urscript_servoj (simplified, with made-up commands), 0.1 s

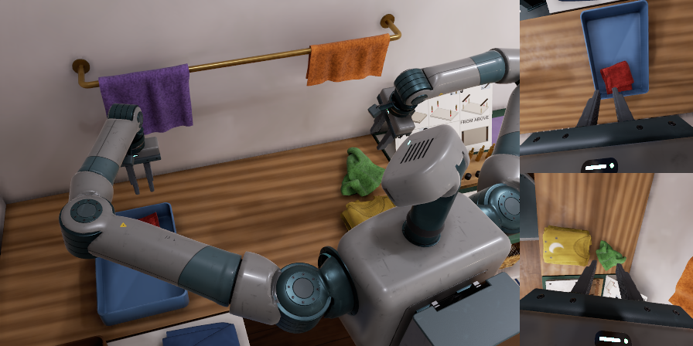R joints 116 54 -98 139 -90 89 4, 484 -248 1159, 34 -6 -94, 93 -16 34, 46. L joints 102 52 -103 84 98 -88 21, 666 410 1069, 0 0 -100, 17 98 0, 30. Torso joints 769. Base. Camera -296 489 2099, 62 -29 -73, -42 -91 0
right: servoj([2.0329, 0.9347, -1.7021, 2.4176, -1.5622, 1.5499, 0.0654])
right: rq_move(163)
left: servoj([1.7847, 0.9007, -1.7939, 1.4610, 1.7053, -1.5275, 0.3686])
left: rq_move(196)
set_torso([0.769])
set_base([0.000, 0.000, 0.0000])

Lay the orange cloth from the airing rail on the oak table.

right: servoj([2.0337, 0.9344, -1.7014, 2.4185, -1.5609, 1.5497, 0.0665])
left: servoj([1.7850, 0.9018, -1.7946, 1.4607, 1.7054, -1.5269, 0.3674])
set_torso([0.796])
set_base([0.000, 0.000, -0.0001])
